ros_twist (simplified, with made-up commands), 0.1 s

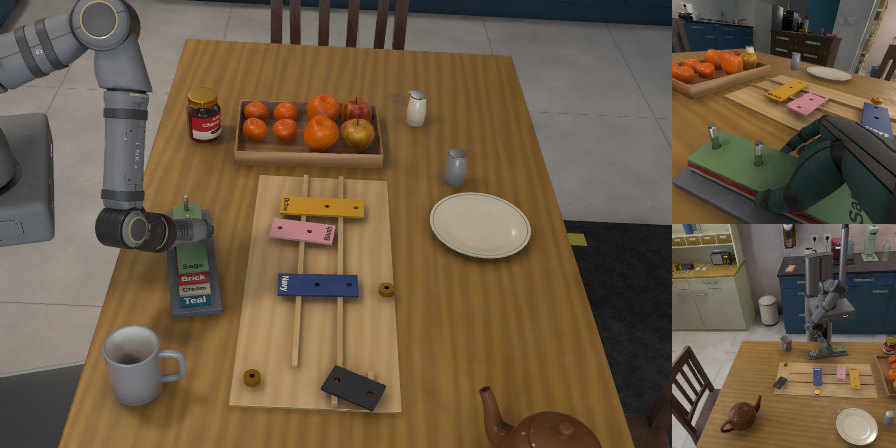R 400 -60 36, 4 62 -78, 100 -6 0, 31, tips 11 9 104, 12 68 105, 5 37 53. Base. Camera 308 -1205 1027, 23 73 -64, 96 -26 5

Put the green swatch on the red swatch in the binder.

twist: {linear: {x: 0.000, y: 0.000, z: 0.000}, angular: {x: 0.00, y: 0.00, z: 0.00}}
gripper: {position: 0.032}
thumb: {thumb_x: 0.000, thumb_y: 0.000, thumb_z: 0.000}
index: {index_x: -0.003, index_y: 0.018, index_z: 0.001}
middle: {middle_x: 0.000, middle_y: 0.000, middle_z: 0.000}
cmd_vel: {linear: {x: 0.000, y: 0.000}, angular: {z: 0.00}}
